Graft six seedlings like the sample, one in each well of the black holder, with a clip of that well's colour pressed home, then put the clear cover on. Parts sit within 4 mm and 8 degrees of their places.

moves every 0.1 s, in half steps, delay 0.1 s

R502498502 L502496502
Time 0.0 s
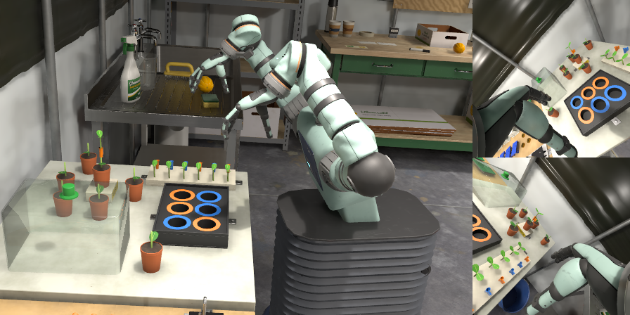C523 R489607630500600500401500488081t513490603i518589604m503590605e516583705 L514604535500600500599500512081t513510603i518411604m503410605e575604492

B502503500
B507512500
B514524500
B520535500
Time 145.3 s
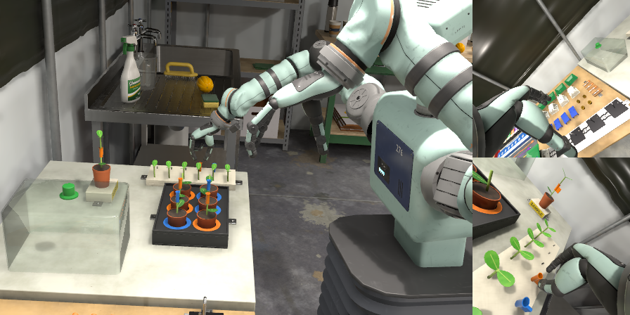C523 R484659621500600500400500500009t513525604i513555606m505537562e570579637 L522565421500600500599500512081t513510603i518411604m503410605e592559380

R502518498
R502510500
hold
hold
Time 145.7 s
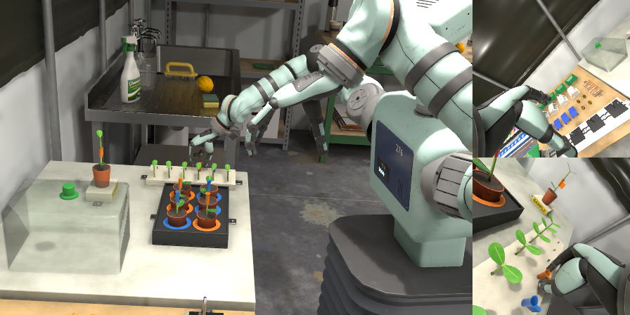C523 R484663620500600500400500500009t513525604i513555606m505537562e569582637 L522565421500600500599500512081t513510603i518411604m503410605e592559380

hold
Rt499504500i500494500
hold
Rt500504500i501494500
Rt500504500i501493500
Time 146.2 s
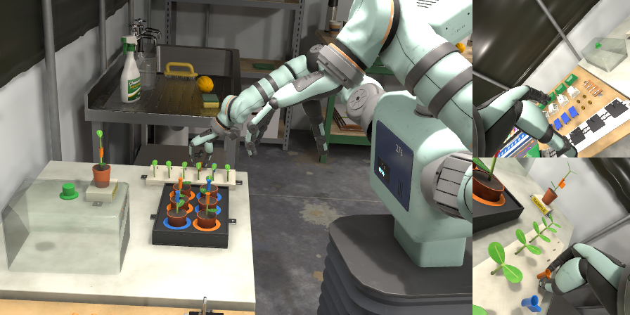C523 R484663620500600500400500500003t512527604i513550606m505537562e569582637 L522565421500600500599500512081t513510603i518411604m503410605e592559380

Rt500504500i501494500
Rt500504500i501494499
Rt500501500
Rt501504499i501493498m500500499
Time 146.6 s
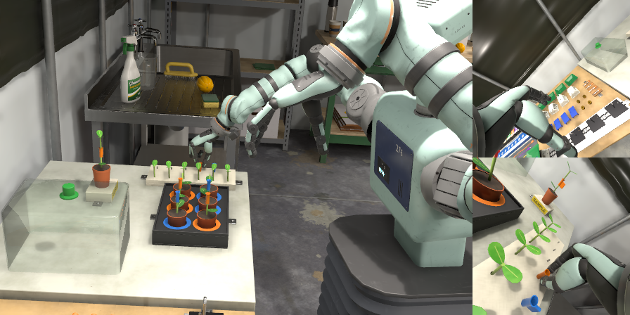C523 R484663620500600500400500500000t513530605i514545606m505537562e569582637 L522565421500600500599500512081t513510603i518411604m503410605e592559380

Rt501506498i501492497m500500497
Rt501507497i501492497
Rm500500497
Rm500500497
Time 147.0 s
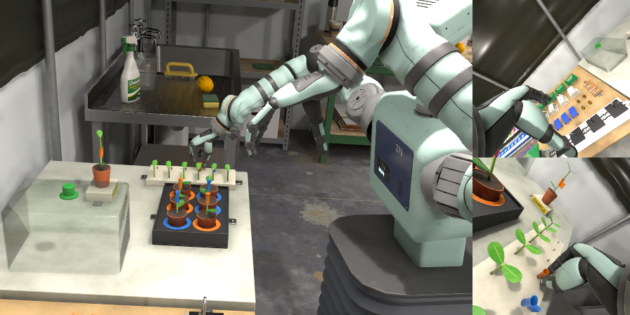C523 R484663621500600500400500500000t513531604i514544605m505537560e569582637 L522565421500600500599500512081t513510603i518411604m503410605e592559380

hold
Rm500500497
Ri501492498
R502488498t500507499m500500498
R502472498
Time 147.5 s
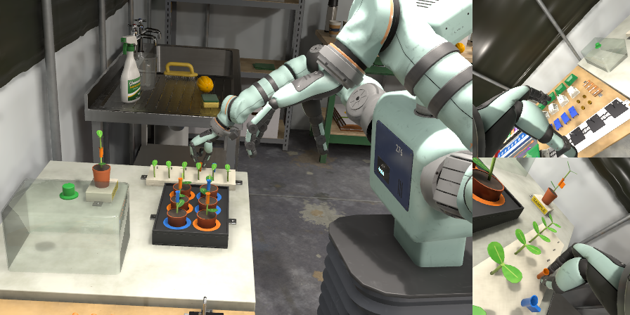C523 R484663621500600500400500500000t513531604i514544606m505537556e569582637 L522565421500600500599500512081t513510603i518411604m503410605e592559380

R501452492m500500499
R500434480
R494430457
R489438433500502500500
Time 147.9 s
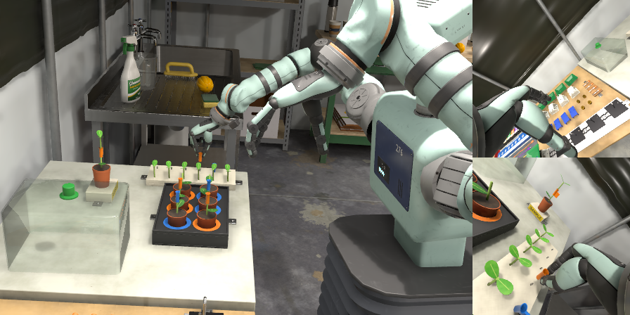C523 R483652617500600500400500500000t512531605i514544606m505537555e571577637 L522565421500600500599500512081t513510603i518411604m503410605e592559380

R485452414t501506498i501493498
R482464404500502500500t501507497i501492497e457520490
R480470399500504500500
R482472400i501494498
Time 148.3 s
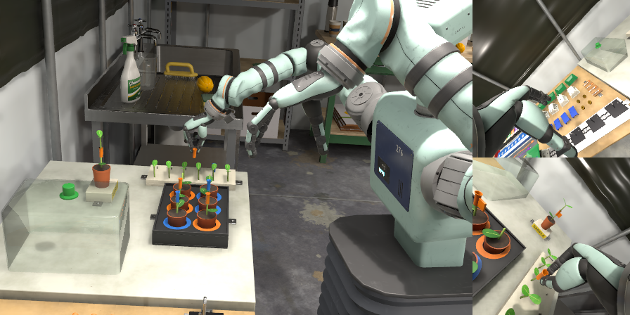C523 R479643598500600500400500502000t512530605i514542605m505537555e566579636 L522565421500600500599500512081t513510603i518411604m503410605e592559380

R484476404500502500500
R485482410500504500500
R489494429
R492506455
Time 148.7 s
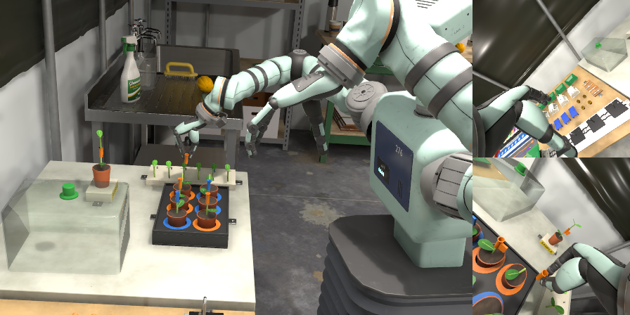C523 R475639578500600500400500505000t512530604i514542605m505537555e552585631 L522565421500600500599500512081t513510603i518411604m503410605e592559380

R498508480t502507498i501497499
R501504494t501506498i500498499
Rm500500501
Rm500500502
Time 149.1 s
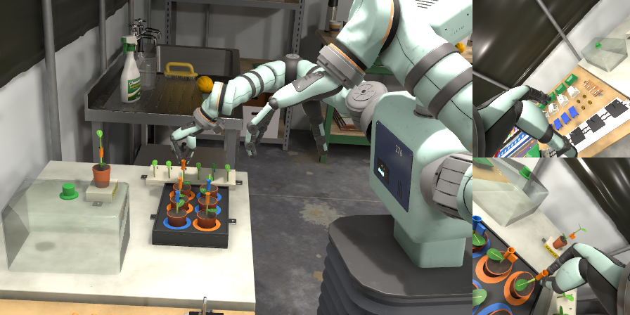C523 R474640573500600500400500505000t513530604i514542605m505537555e547588628 L522565421500600500599500512081t513510603i518411604m503410605e592559380

hold
hold
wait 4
R504498502
hold
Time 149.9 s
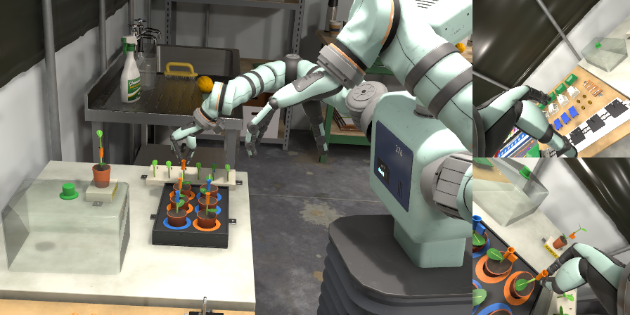C523 R474640573500600500400500505000t513529604i514542605m505537557e547588628 L522565421500600500599500512081t513510603i518411604m503410605e592559380

hold
R502496500
hold
R502496500498500502500
R502500502494500503500
R502504502490500503500
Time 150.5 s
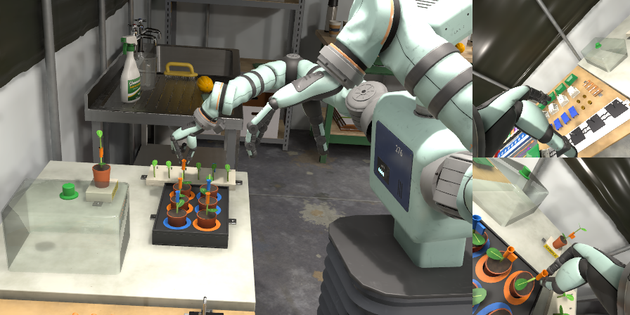C523 R474641573500600500400500505000t513529604i514542605m505537557e548588628 L522565421500600500599500512081t513510603i518411604m503410605e592559380

R502506502488500503500
R502506502490500503500
R502506502
R502508500
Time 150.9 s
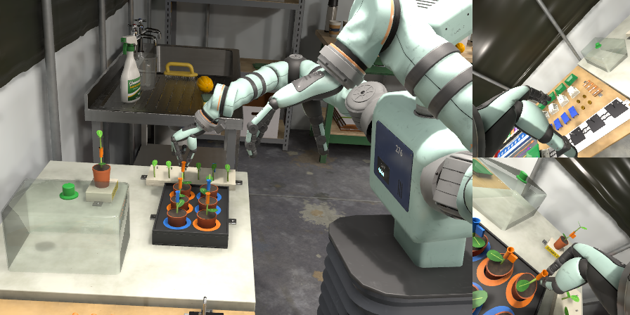C523 R474642574498600492400498505000t513529604i514542605m505537557e550589630 L522565421500600500599500512081t513510603i518411604m503410605e592559380

R502508500
R502508500
hold
hold
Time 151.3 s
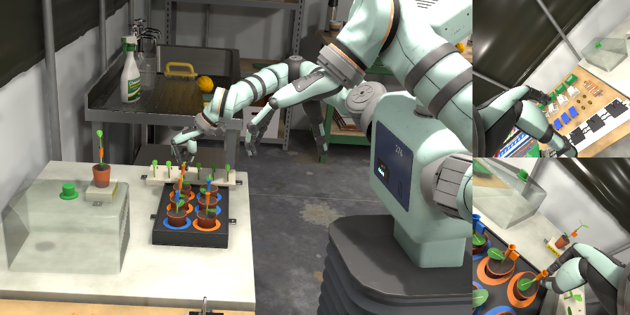C523 R474644574498600491400498505000t513529604i514542605m505537557e550590630 L522565421500600500599500512081t513510603i518411604m503410605e592559380

hold
R502500500t502511497i501495499
R502502500t502516495i501491497m500500499
R502504500t502517494i502489495m500500498
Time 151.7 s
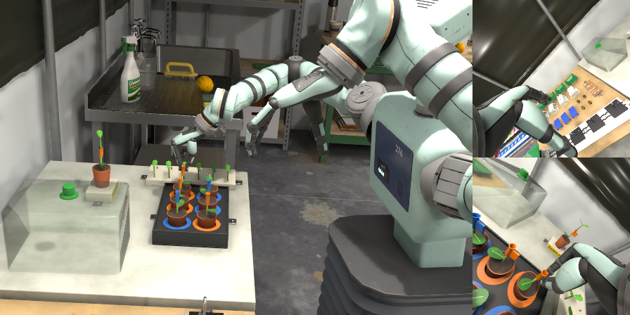C523 R474645574498600491400498505000t513530604i514542605m505537557e550590630 L522565421500600500599500512081t513510603i518411604m503410605e592559380

R502504500t502514495i502487495
R502504500m500500498
R502506500t503516494i503484493m500501498
R502508500t503519492i504481491
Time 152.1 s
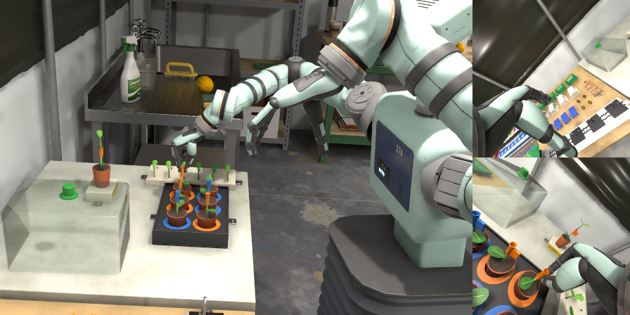C523 R474646574497600491400498505000t513532604i514543605m505537555e550591630 L522565421500600500599500512081t513510603i518411604m503410605e592559380

R502510498t503522490i504479490
R502512498t504524488i505477488
R502512500t505527486i506474485
Rt505528485i506473484
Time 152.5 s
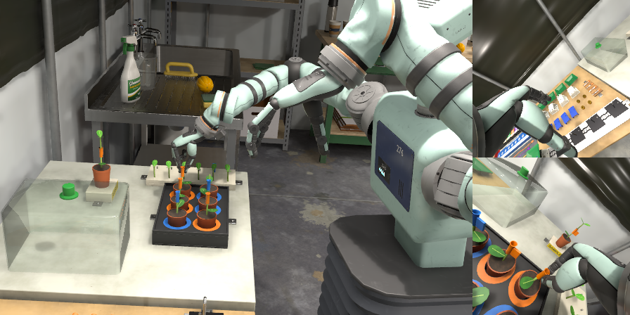C523 R474647574497600491400498505000t512533604i514542605m505538553e550591630 L522565421500600500599500512081t513510603i518411604m503410605e592559380

R502506498t505527486
R502500498
R502496500
R502496500
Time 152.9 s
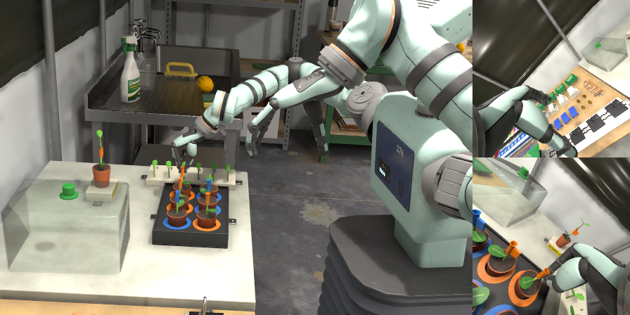C523 R474646574497600491400498505000t513533604i514542605m505538553e550591630 L522565421500600500599500512081t513510603i518411604m503410605e592559380

R502496498
hold
Rt504522490i504480490m500500499
R502496500t503514495i502487495
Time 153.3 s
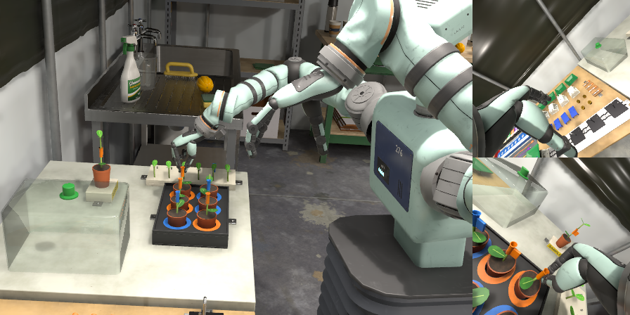C523 R474646574498600491400498505000t513533604i514542605m505538553e550591630 L522565421500600500599500512081t513510603i518411604m503410605e592559380

R502492500t502509497i501492497
R502488500t502507498i500492497
R502490500t502506498i498494497m500500501
Rt502506498i500496498
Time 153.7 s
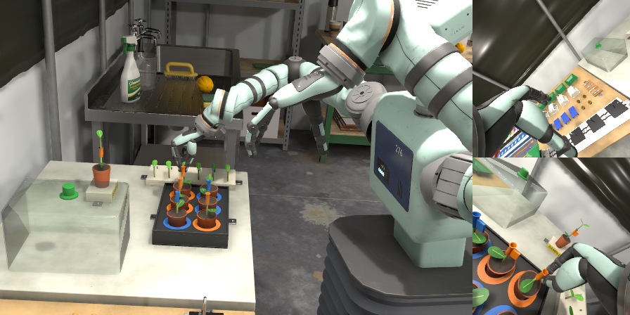C523 R474645574498600491400498505000t513531604i515542605m505538552e550590630 L522565421500600500599500512081t513510603i518411604m503410605e592559380

Rt502506498m500499502
R502496500t502506498i501498499m500499503
Ri500498499
Rm500500502
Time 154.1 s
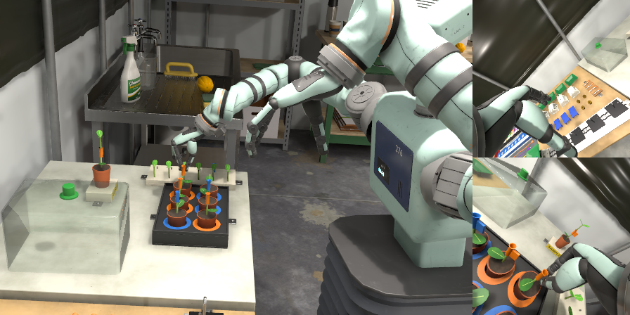C523 R474645574498600491400498505000t513530604i514542605m505537554e550590630 L522565421500600500599500512081t513510603i518411604m503410605e592559380

hold
R502500500t501506499m500500501
R502504500
R502504500
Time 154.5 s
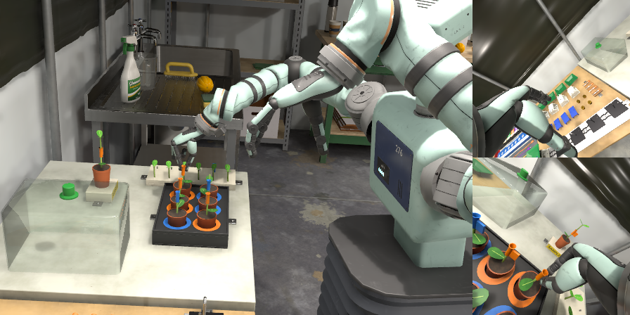C523 R474645574498600491400498505000t513530604i514542605m505537556e550590630 L522565421500600500599500512081t513510603i518411604m503410605e592559380

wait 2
Rt501504499
Rt500501500i500499500
Rt500499500i500501500
Rt500499500i500502501
Rt501498500i500502501
Rt500498500i499503501
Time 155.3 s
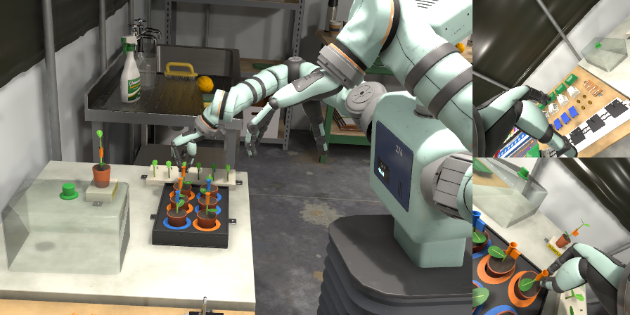C523 R474646574498600491400498505000t512528605i514542605m505537557e550591630 L522565421500600500599500512081t513510603i518411604m503410605e592559380

Rt501495500i499507501m500500501
Rt500492499i498512500m500500503
Rt500495499m500500504
Rt500499500i499507499m500500504
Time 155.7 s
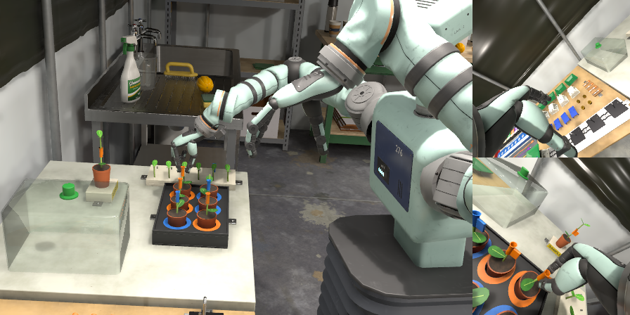C523 R474646574498600491400498505006t513524605i513548607m505537558e550591630 L522565421500600500599500512081t513510603i518411604m503410605e592559380

Rt500503500i500503499
hold
Rm500500501
hold
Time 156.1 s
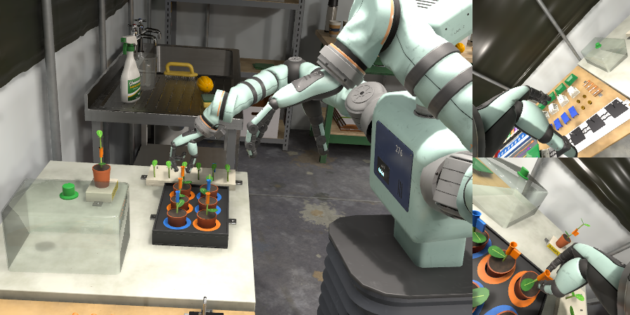C523 R474646574498600491400498505009t513524605i513554605m505537562e550591630 L522565421500600500599500512081t513510603i518411604m503410605e592559380

hold
R507476509
R512458523
R525472555502498500500
R540494584504496498500
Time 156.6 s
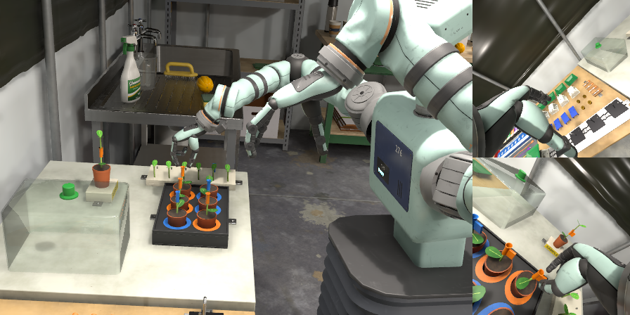C523 R475642576497600491400498505009t513524604i513554605m505537562e553587631 L522565421500600500599500512081t513510603i518411604m503410605e592559380

R546510599506498499500
R546518601506498499500
R544522599506496497500
R543524597506496497500
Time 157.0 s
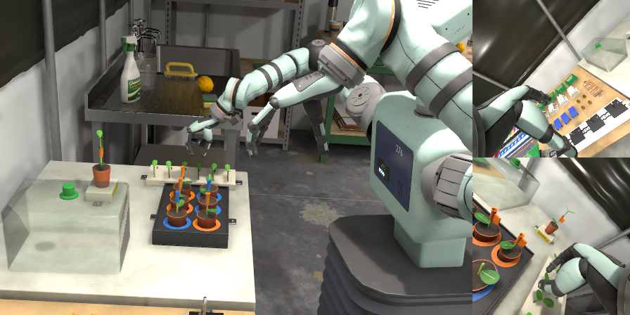C523 R484643597498600495400498503009t513524604i513554605m505537562e568577636 L522565421500600500599500512081t513510603i518411604m503410605e592559380

R539524590506498499500
R536526580506498499500
R527526555
R515522532
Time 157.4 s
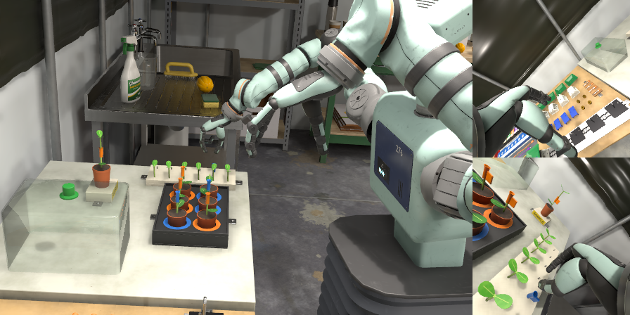C523 R493650617500600500400500500009t513524604i513554605m505537562e577569636 L522565421500600500599500512081t513510603i518411604m503410605e592559380

R507512513
R504502502
hold
hold
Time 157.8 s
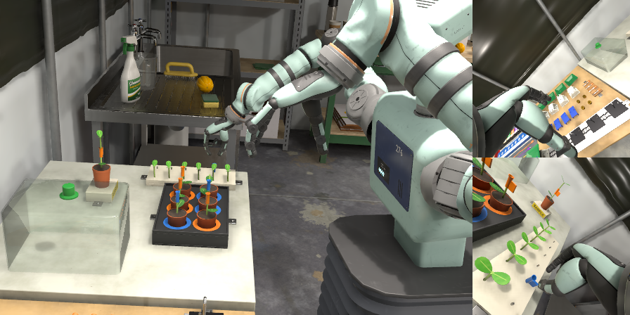C523 R495653621500600500400500500009t513524604i513554605m505537562e578569636 L522565421500600500599500512081t513510603i518411604m503410605e592559380

hold
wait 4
R500496498
hold
hold
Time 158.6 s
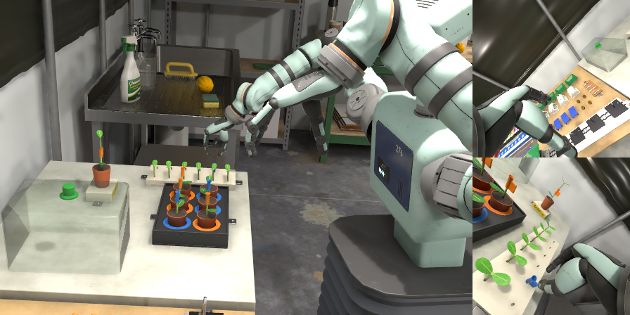C523 R494653621500600500400500500009t513524604i513554605m505537562e578569636 L522565421500600500599500512081t513510603i518411604m503410605e592559380

hold
R502514498
R502530498
R502532500
R502528498
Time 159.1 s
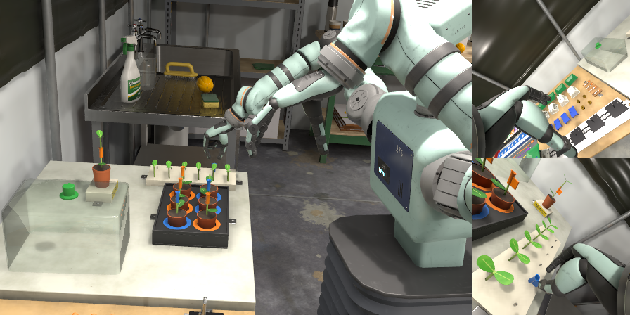C523 R494657621500600500400500500009t513524604i513554605m505537562e576571637 L522565421500600500599500512081t513510603i518411604m503410605e592559380

R502522500
R502518500
R502510498
hold
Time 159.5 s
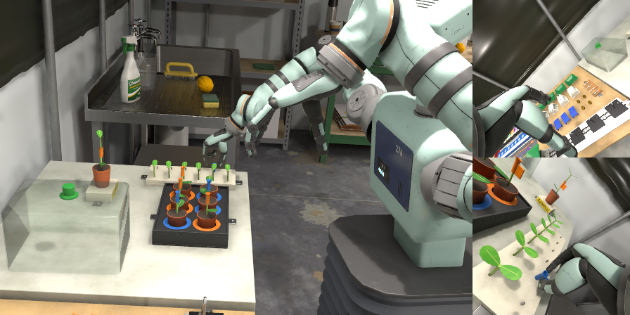C523 R494663621500600500400500500009t513524604i513554605m505537562e575575637 L522565421500600500599500512081t513510603i518411604m503410605e592559380

hold
hold
Rt500505500i500496500
hold
Rt500505500i500496500
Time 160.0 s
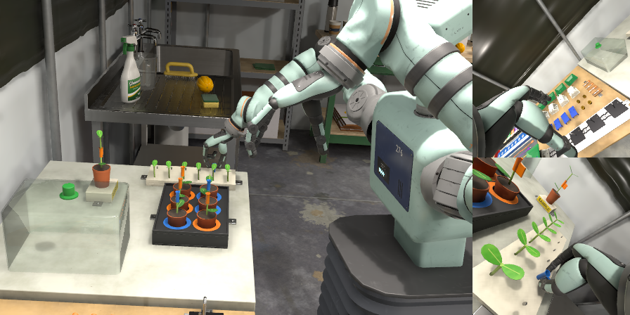C523 R494663620500600500400500500008t513525605i513554605m505537562e574575637 L522565421500600500599500512081t513510603i518411604m503410605e592559380

Rt500505500i500495500
Rt500505500
Rt500505500i501495500
Rt500499500i501495500
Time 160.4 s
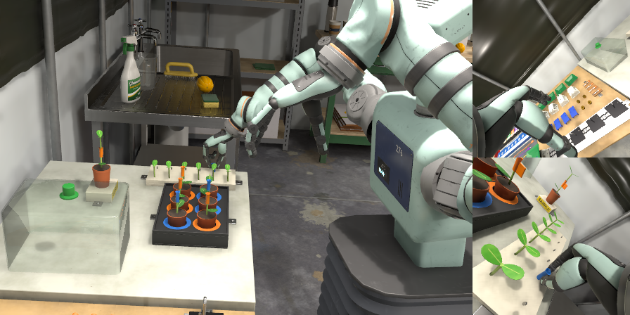C523 R494663620500600500400500500000t512531605i513548606m505537562e574575637 L522565421500600500599500512081t513510603i518411604m503410605e592559380

Rt500502499i500498499
Rt501507498i501495498m500500499
R502498500t501510497i501495497m500500497
hold
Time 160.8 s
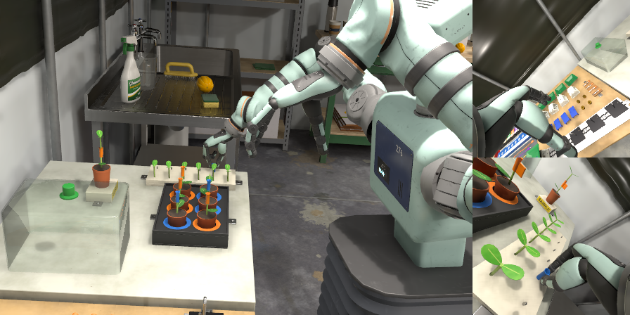C523 R494663620500600500400500500000t512532605i514546605m505537562e574575637 L522565421500600500599500512081t513510603i518411604m503410605e592559380

Ri501495498m500500497
Rm500500497
hold
Rt502506498m500500497
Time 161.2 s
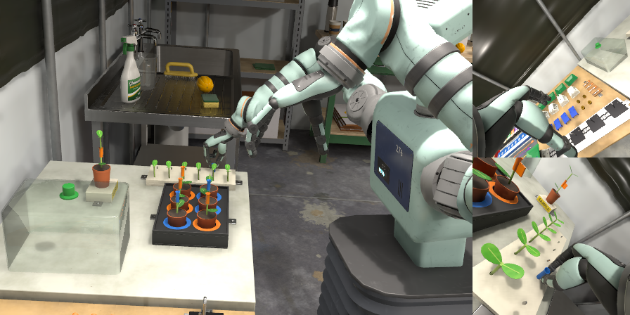C523 R494663621500600500400500500000t512533604i514546605m505537558e574575637 L522565421500600500599500512081t513510603i518411604m503410605e592559380

R502488498
R502474498
R501454494m500500498
R502434482
